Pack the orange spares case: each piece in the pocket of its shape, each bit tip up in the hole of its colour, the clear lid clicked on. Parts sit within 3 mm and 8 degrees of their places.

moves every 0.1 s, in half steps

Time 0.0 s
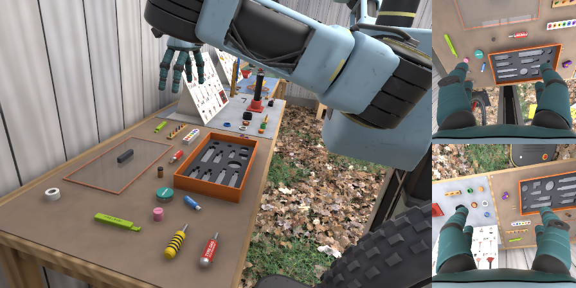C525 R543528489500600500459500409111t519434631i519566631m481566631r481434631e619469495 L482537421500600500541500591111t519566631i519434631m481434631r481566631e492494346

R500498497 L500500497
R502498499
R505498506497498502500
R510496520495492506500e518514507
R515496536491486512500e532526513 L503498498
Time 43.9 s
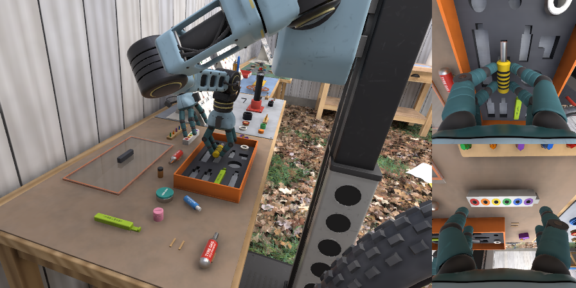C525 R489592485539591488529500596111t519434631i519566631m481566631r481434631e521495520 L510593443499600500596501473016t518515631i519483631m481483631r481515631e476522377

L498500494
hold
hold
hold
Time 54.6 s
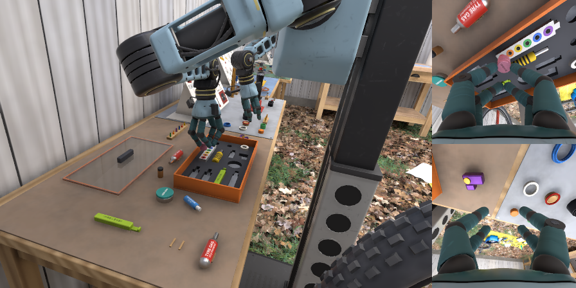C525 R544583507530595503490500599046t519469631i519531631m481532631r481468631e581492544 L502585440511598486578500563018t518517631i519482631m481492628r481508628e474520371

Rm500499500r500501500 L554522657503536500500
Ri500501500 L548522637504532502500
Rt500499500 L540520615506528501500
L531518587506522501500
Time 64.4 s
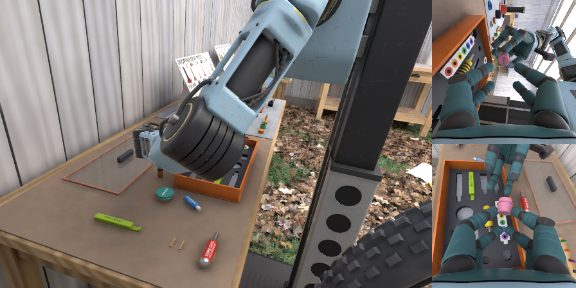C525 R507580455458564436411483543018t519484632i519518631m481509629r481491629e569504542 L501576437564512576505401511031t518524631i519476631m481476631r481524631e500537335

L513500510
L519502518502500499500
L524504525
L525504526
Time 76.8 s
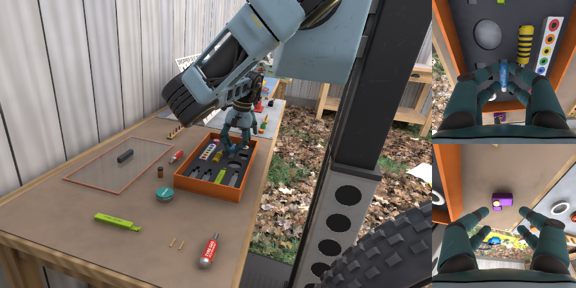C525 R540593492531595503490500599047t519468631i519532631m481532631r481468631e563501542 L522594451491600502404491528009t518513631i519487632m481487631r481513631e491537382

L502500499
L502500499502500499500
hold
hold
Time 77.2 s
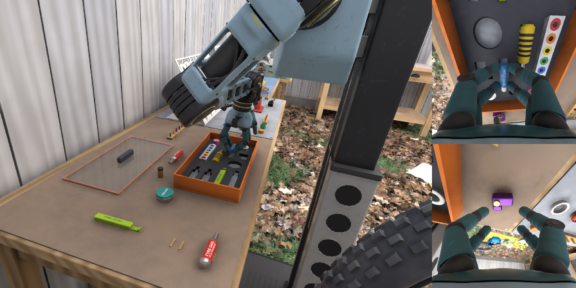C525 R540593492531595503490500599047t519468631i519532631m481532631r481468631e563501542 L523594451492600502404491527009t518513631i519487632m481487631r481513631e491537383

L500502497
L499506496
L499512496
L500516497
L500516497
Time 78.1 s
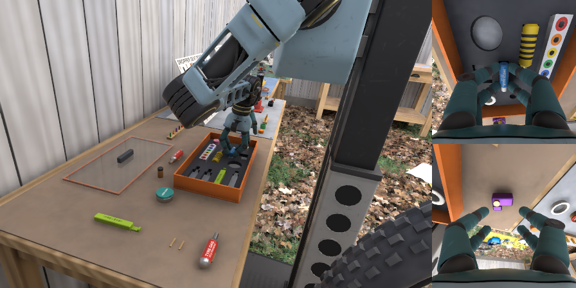C525 R540593492531595503490500599047t519468631i519532631m481532631r481468631e563501542 L522597451492600502404491527009t518513631i519487632m481487631r481513631e492537382

hold
hold
R500510497502502499500 Lt500494498i500512495m500509497r500491497
R501522494503504500500 L502500499503502500500t500498499i500504498m500503499r500497499
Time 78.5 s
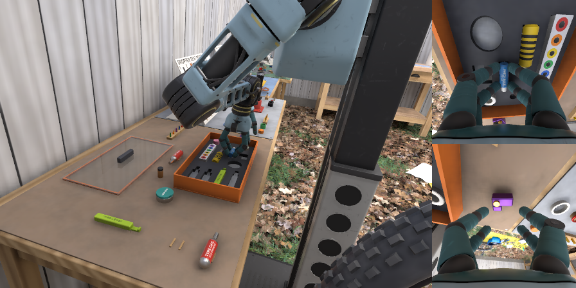C525 R540593492531595503490500599047t519468631i519532631m481532631r481468631e563501542 L522597451492600502404491527009t518513631i519487632m481487631r481513631e492537382

R500530493 Lt500501500i500499500m500499500r500501500
R500530493500504500500 Lt500503500i500497500m500497500r500503500
R499524496 L502500499500500500500t500504500i500495500m500496500r500504500
R500516497500502500500t500506500i500494500m500494500r500506500 L500496497m500496500
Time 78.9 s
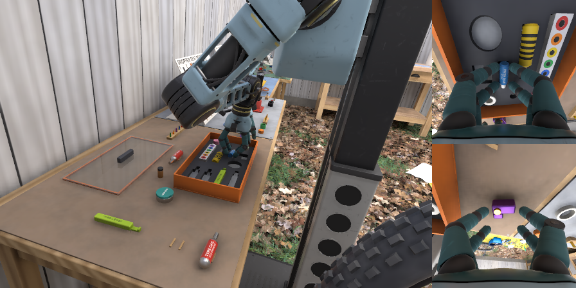C525 R539598491531595503492500600047t519468631i519532631m481532631r481468631e561504541 L522597451492600503404491528016t518517631i519485631m481484631r481516631e491537382

Rt500512500i500488500m500488500r500512500 L496482491500502500500m500498500r500502500
Rt500512500i500488500m500488500 L488464481500506500500i500497501
Rt500502499i500497499m500497499r500503499 L473446461499514498500t500501500i500498500
Rt500503498i500492497m500496498r500504498 L457436437499522498500i500499500m500499500
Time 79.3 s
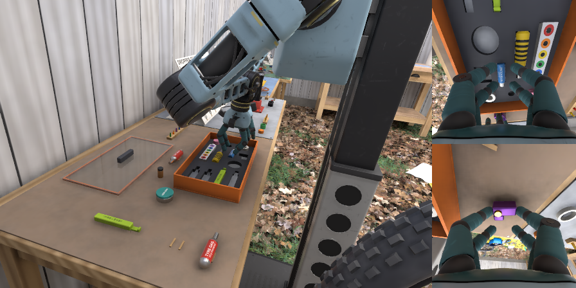C525 R540599491531595503492500600035t519475631i519527632m481522631r481477631e560504541 L520592448492600504405492532021t518518631i519481632m481482631r481518631e489536380

Rt500507497i500487496m500492497r500508497 L436446413498530497500r500501500
R500498497t500509498i500486496m500490497r500510497 L421464389498538497500t500505500i500495499m500494500r500506500
R500488497t500510498i500486497m500491498r500508498 L408482372496546495500t500511500i500490500m500489500r500511500
R500476497r500505499 L397492357496550495500
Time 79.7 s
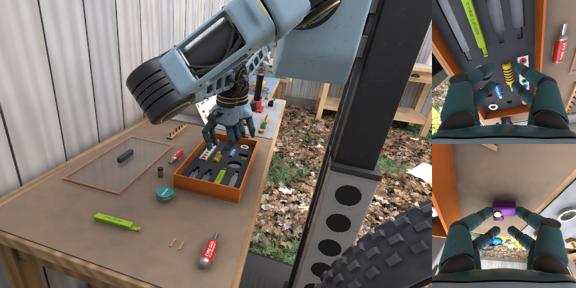C525 R539598491531595503492500600033t519476631i519525631m481513628r481486628e560504541 L508586432495600504414494550034t518525631i519475631m481476631r481524631e480529363

R502462499 L392496351495554496500t500506500i500494500
R502452499i500485496m500499500 L389498348495554496500
R502450499 L392498351495554496500
R502456499 L397498357495550496500
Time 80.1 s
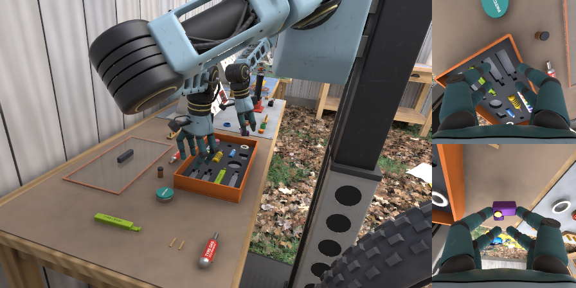C525 R539591491531595503492500600033t519476631i519526631m481512628r481488627e563502542 L491586409498600503431497572041t518529631i519471631m481471631r481529631e478516337

R502470499 L408500372495546496500
L420502388496540498500
L438516412496532498500
L454528437497522500500
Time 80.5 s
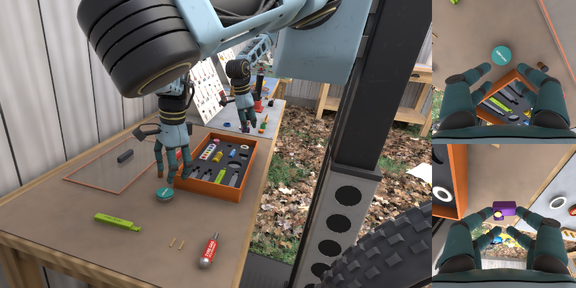C525 R539589491531595503492499600033t519476631i519526631m481512628r481488627e564500542 L479587392500600501448499585041t518529631i519471631m481471631r481529631e484506321

L474536462497514500500
L488536481
L497526492
hold
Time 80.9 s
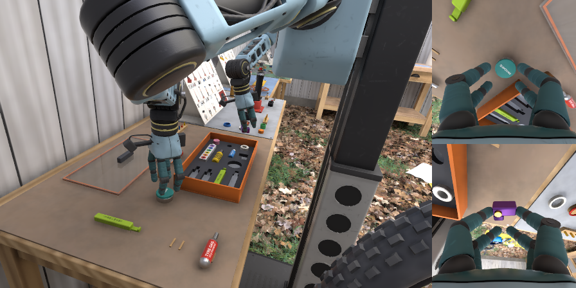C525 R539589491531595503492499600033t519476631i519526631m481512628r481488627e564500542 L477592389501600500452500587041t518529631i519471631m481471631r481529631e485506320

hold
hold
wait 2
R502502499e492494499 L502500499e495492504
Re489488498 Le495486506
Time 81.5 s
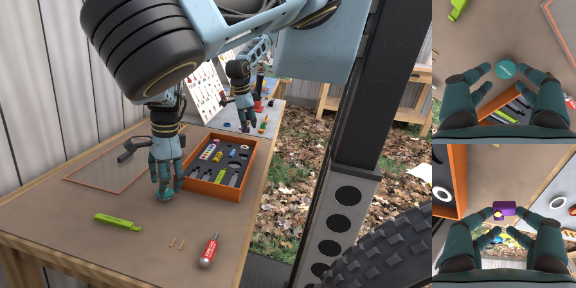C525 R539589491531595503492499600033t519476631i519526631m481512628r481488627e564500542 L477593389500600500451500587041t518529631i519471631m481471631r481529631e485506320

Re485482496 Le494480509
Re485476494 Le494478512
Re484474492 Le495474514
Re484472492 Le496474515
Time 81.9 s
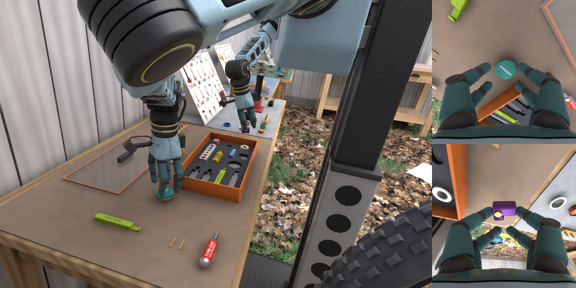C525 R539589491531595503492499600033t519476631i519526631m481512628r481488627e562497542 L477593389501600500451500587041t518529631i519471631m481471631r481529631e484502322

R503498500e487474492 Le498474514
Re487478492 L500498500
L502498499
hold
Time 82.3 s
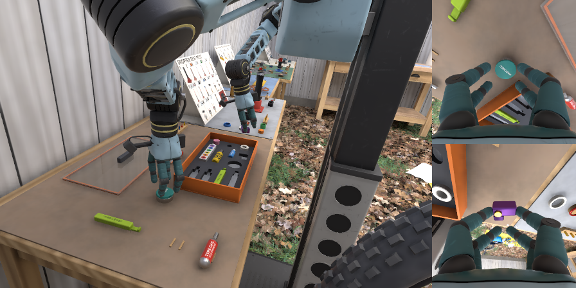C525 R540589491531595503492499600033t519476631i519526631m481512628r481488627e560494540 L477593389501600500452500587041t518529631i519471631m481471631r481529631e484499324

hold
hold
R499496496500494500500
R497494492500486500500
R491490484500472500500
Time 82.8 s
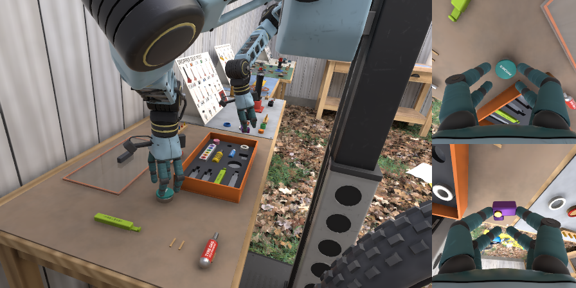C525 R539588491531595504489500599033t519476631i519526631m481512628r481488627e559493540 L477593389501600500452500587041t518529631i519471631m481471631r481529631e484499323

R487488477500458500500
R481484469500442500500
R479482463500428500500
R476482455500414500500
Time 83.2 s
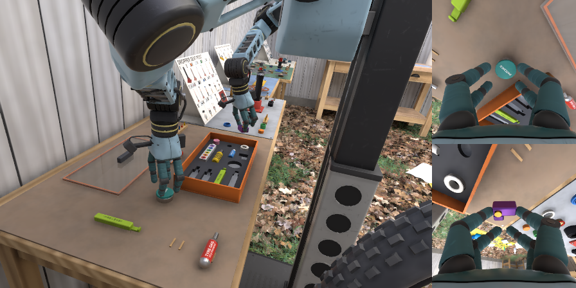C525 R536586486528595513459500591033t519476631i519526631m481512628r481488627e552495538 L477593389500600500452500587041t518529631i519471631m481471631r481529631e484499323

R475482451501402502500
R475482444500392500500
R474482439500384500500e406504443
R479486436500378500500e406502436
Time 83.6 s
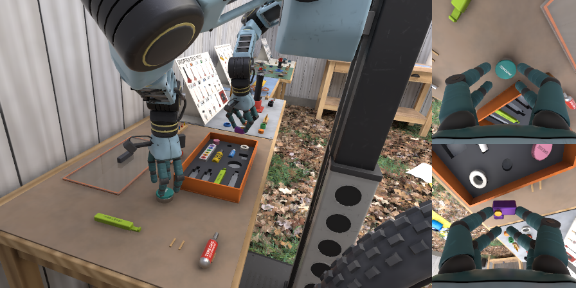C525 R532584478517595526416500555033t519477631i519526631m481511628r481488627e539497531 L477593389500600500452500587041t518529631i519471631m481471631r481529631e484499324

R480490435500374500500
R485498434500372500500
R488504431500372500500
R494512432500374500500
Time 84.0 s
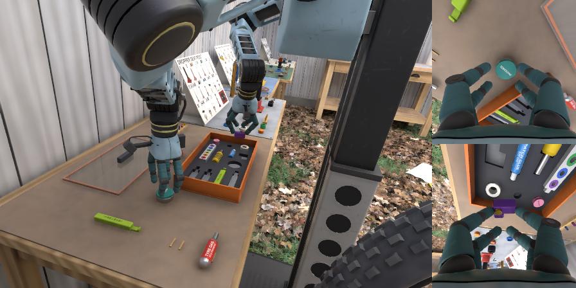C525 R529584468497595531400500490033t519477631i519526631m481511628r481488627e526497520 L477593389501600500452500587041t518529631i519471631m481471631r481529631e484499324

R498516434500376500500
R502520436500380500500
R504522439500386500500
R505522444499396498500
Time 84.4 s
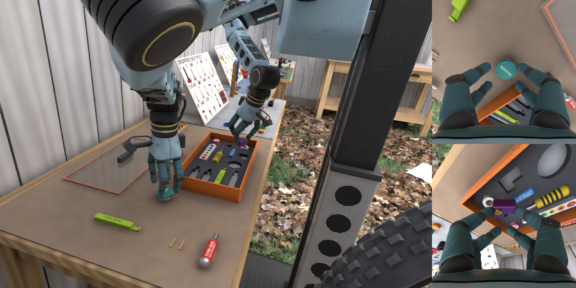C525 R528586459480595525421500439033t519477631i519526631m481511628r481488627e516496508 L477593389501600500452500587041t518529631i519471631m481471631r481529631e484499324

R505522451499406498500e469492443
R506520458499418498500
R508518464500432500500
R507512472500448500500
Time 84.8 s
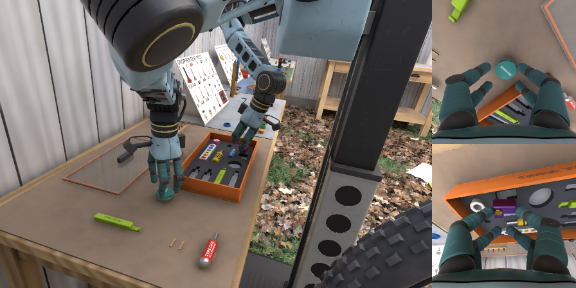C525 R528590451471595513461500408033t519477631i519526631m481511628r481488627e512495499 L477593389501600500452500587041t518529631i519471631m481471631r481529631e484499324

R505508481500464500500
R503504488
hold
R502502499500496500500
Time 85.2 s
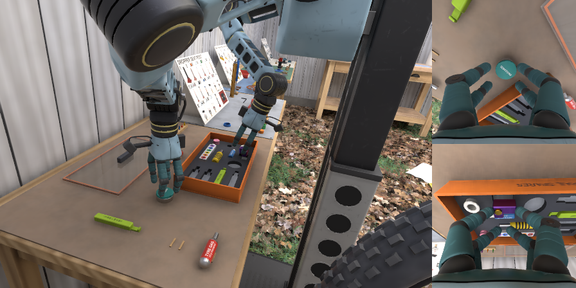C525 R529591449470595509472500404033t519477631i519526631m481511628r481488627e511495496 L477593389501600500452500587041t518529631i519471631m481471631r481529631e484499323

hold
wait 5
R502500503
hold
hold
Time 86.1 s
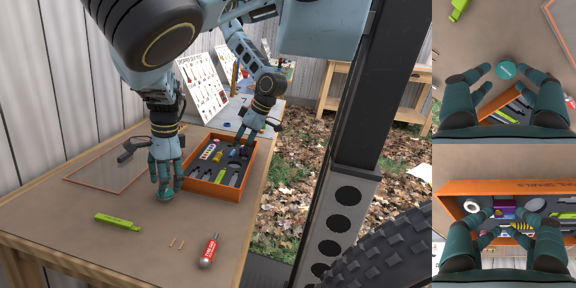C525 R529591449470595509472500404033t519477631i519526631m481511628r481488627e510495496 L477593389501600500452500587041t518529631i519471631m481471631r481529631e484499323

Rt500508498i500484495
R503498500
hold
hold
R503504500500500507500e510520507
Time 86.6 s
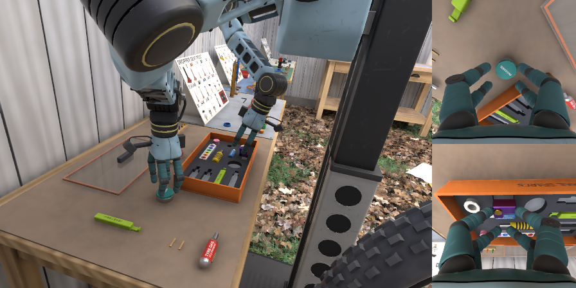C525 R529591449470595509472500404032t519476631i519525631m481511628r481488627e510495496 L477593389501600500452500587041t518529631i519471631m481471631r481529631e484499323

R506508501502498513500e520540510
R507514502506500518500e527556512
R508518504506500518500e531560511
R505518504505500514500e527548509
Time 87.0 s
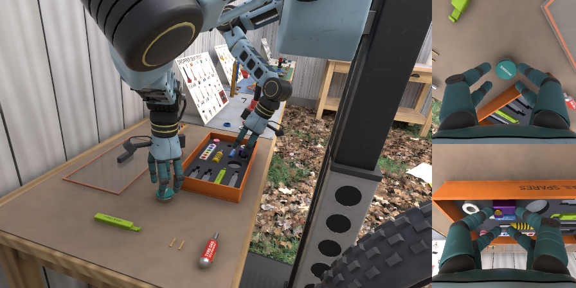C525 R529593449463592511473500404032t519476631i519525631m481511628r481488627e514501497 L477593389501600500452500587041t518529631i519471631m481471631r481529631e484499324

R504516502e519532505
hold
R503504500500500503500
hold
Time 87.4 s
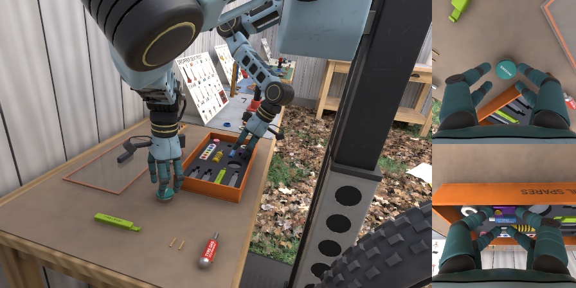C525 R529595450460591512473501404032t519476631i519525631m481511628r481488627e516505498 L477593389501600500452500587041t518529631i519471631m481471631r481529631e484499324

hold
hold
Rt500506499i500488497
R501500502t500502500i500496499
Rt500499500i500501500m500501500r500499500
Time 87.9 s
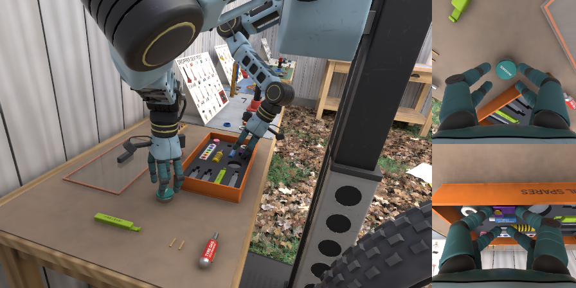C525 R529595450460591512473500404034t519475631i519526631m481511628r481488627e516506498 L477593389501600500452500587041t518529631i519471631m481471631r481529631e484499324

Rt500497500i500503500m500503500r500497500 L501500502
Rt500495500i500505500m500506501r500494501 L501506502
Rt500494500i500506500m500513502r500487502 L502514503
Rt500498500i500502500m500514503r500487503 L501524504
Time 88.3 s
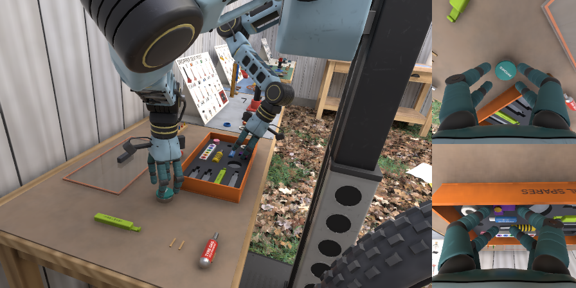C525 R529595450460591512473500404044t519470631i519531631m481519629r481480629e516506498 L477594389501600500452500587041t518529631i519471631m481471631r481529631e484499324

R503498500r500489502 L502532506500500503500t500495500i500505500m500505500r500495500
R500486500500502500500t500501500m500507502r500493502 L501532504
R496472501499506498500i500499500r500496501 L501528504t500494500i500506500m500505500r500495500
R482456499499518496500m500503500 L501518502t500494500i500506500m500505500r500495500
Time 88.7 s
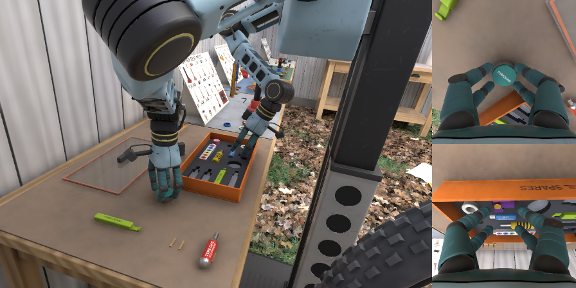C525 R529592450460591512471500404043t519470631i519530631m481528631r481472631e516505499 L476599390500600500452500587030t518523631i519476631m481476631r481524631e483502326

R465450497497532492500 Lt500494500i500506500m500505500r500495500
R444456492493550488500r500499500 Lt500494500i500506500m500505500r500495500
R426470491491564484500t500505500i500495500m500495500r500505500e508484534 Lt500498499i500503499m500502499r500498499
R407484490487580482500m500495500 Lt500495498i500508497m500507498r500493498
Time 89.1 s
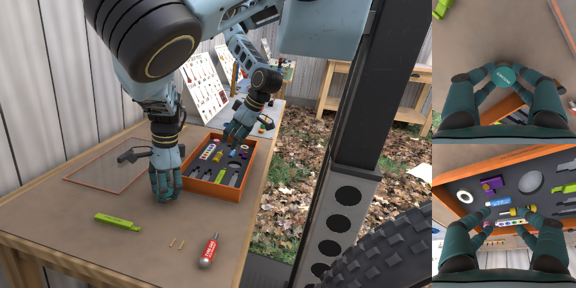C525 R522587449468593518452500412041t519471631i519529631m481529631r481472631e515500503 L476600390499600500452500587025t518520632i519479632m481478631r481522631e483502327

R393492488483590481500t500505500i500495500 L503498500t500492497i500513495m500512496r500488496
R383496488478600481500t500503499i500496499m500496499r500503499 L501484502t500491497i500514495m500514496r500487496
R380498488475604484500t500506498i500491498m500491498r500508498 L501466502m500513496
R379498489473606488500t500502500i500497500m500497500r500503500 L502442503r500487496
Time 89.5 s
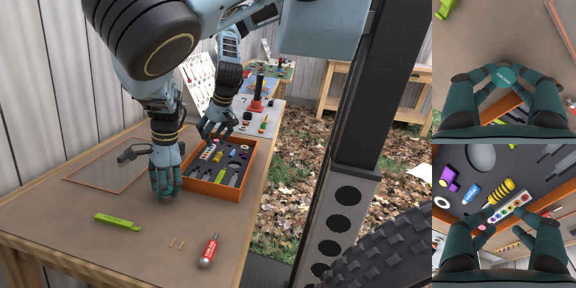C525 R503586447491598519412501452026t519479630i519521630m481521630r481479630e517501505 L476597390499600500452500587022t519519631i519481631m481479631r481521631e483501326

R383498491471604492500t500499501i500500501m500501501r500499501 L509426506500502500500i500512496
R388502492472598496500i500503501 L522424519500508500500
R398508495474590499500 L539434535500518500500
R414522495477578503500 L562456556499528498500e479506531
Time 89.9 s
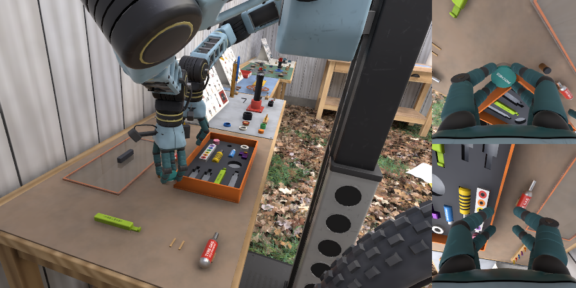C525 R486587445501600507400501502030t519477631i519523631m481523631r481477631e518504505 L480586393499600500456499590022t519519631i519480631m481479631r481521631e484498324

R429534496481564505500 L581476574499538498500e471524557
R450538498486546505500 L598490589499546498500e466540581
R469536499492528506500 L609496601500550500500e467552603
R486524501496514505500 L619502608500554500500e474558621
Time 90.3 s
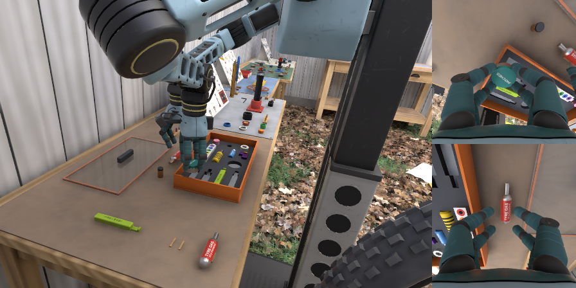C525 R478592444501600500404501527030t519477631i519523631m481523631r481477631e519508502 L494585406500600500478500598022t519519631i519480631m481479631r481521631e479503334

R497514500 L622508611500556500500e483562636
L622516611500556500500
R503502500500500500500 L617522607500554500500
L607528597502550499500
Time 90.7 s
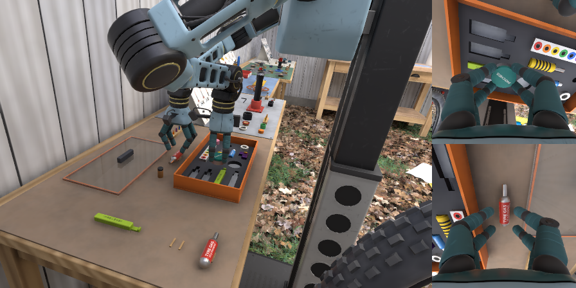C525 R477593444500600499404500528030t519477631i519523631m481523631r481477631e519508501 L509587421499600499504501600022t519519631i519480631m481479631r481521631e477512355

L594528584502544499500
L574524564502534499500
L555518546503524500500
L533512527503514500500
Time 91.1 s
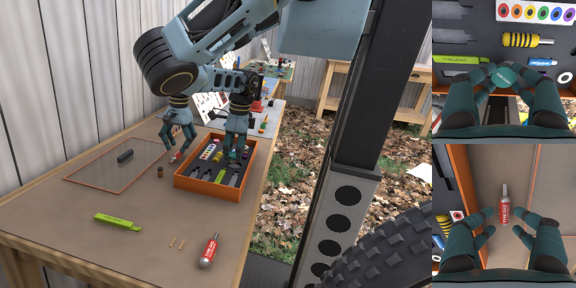C525 R477593444500600499404500528030t519477631i519523631m481523631r481477631e519508501 L522591433500600499525501597022t519519631i519480631m481479631r481521631e481518371

L517506512
hold
hold
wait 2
L500504500
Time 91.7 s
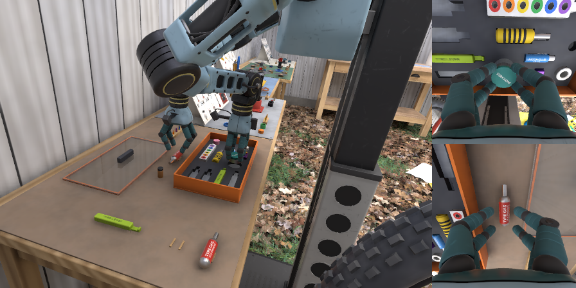C525 R477593444500600500404500528030t519477631i519523631m481523631r481477631e519508501 L524592434500600500527500596022t519519631i519480631m481479631r481521631e482519373

L500510500
L500520500
L500524500502500499500
L501524502
